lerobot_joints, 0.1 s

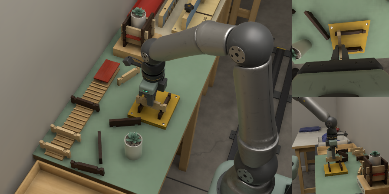R joints 19 11 -4 122 1 47 -24, 407 -158 79, 0 0 -100, 0 -100 0, 8. Torso joints 457. Camera 113 688 1135, 23 -61 -76, -93 -37 2
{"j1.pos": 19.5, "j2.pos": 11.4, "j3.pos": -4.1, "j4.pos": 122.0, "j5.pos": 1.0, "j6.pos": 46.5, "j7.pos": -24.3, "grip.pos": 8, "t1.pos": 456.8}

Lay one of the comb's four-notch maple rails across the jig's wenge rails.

{"j1.pos": 19.5, "j2.pos": 11.5, "j3.pos": -4.1, "j4.pos": 122.1, "j5.pos": 1.0, "j6.pos": 46.3, "j7.pos": -24.3, "grip.pos": 0, "t1.pos": 456.8}
